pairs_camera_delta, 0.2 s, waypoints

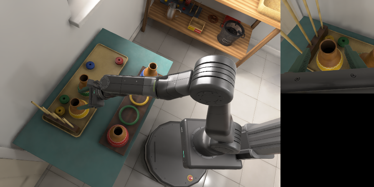R -273 28 814, -86 25 44, -8 -92 38, 72. Base. Camera 991, 13 -38 -91

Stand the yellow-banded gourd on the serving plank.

position x=-15 y=+7 z=+17 | base forward=+0 left=+0 turn_left=+0.0
